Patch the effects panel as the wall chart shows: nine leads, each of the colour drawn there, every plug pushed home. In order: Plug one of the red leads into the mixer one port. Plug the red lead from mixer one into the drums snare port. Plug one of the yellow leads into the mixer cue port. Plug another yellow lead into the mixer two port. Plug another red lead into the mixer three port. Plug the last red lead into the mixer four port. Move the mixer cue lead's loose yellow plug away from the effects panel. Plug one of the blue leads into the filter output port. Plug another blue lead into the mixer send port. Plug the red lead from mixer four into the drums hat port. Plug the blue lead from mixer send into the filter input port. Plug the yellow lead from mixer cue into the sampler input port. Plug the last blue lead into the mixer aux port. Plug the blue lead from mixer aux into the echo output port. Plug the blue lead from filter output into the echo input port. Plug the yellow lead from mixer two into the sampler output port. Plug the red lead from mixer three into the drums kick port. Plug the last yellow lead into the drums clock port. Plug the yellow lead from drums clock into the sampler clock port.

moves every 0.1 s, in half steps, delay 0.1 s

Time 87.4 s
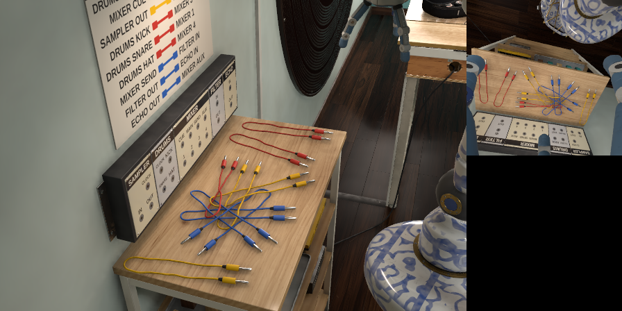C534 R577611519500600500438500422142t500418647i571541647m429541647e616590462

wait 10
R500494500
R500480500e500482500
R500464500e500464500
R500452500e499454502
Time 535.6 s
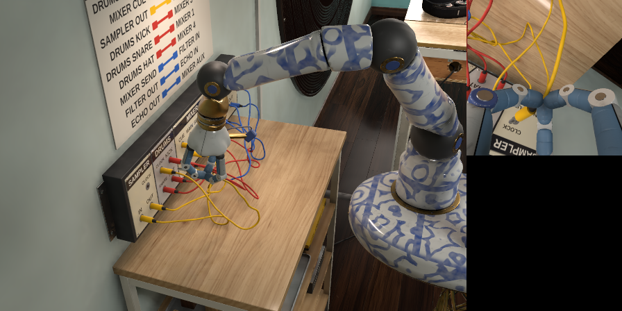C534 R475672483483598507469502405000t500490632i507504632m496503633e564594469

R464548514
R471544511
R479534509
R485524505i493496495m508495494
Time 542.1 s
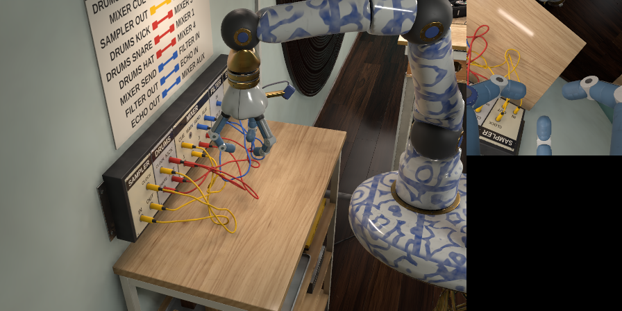C534 R500644470500600500472500404045t500469633i526515632m474515632e582583476

hold
hold
hold
hold
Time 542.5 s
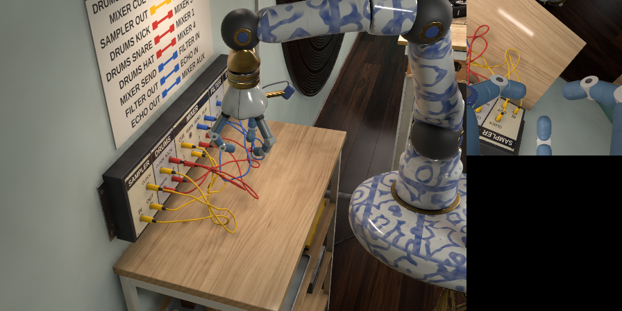C534 R500644470500600500472500404045t500469633i526515632m474515632e582583476

done
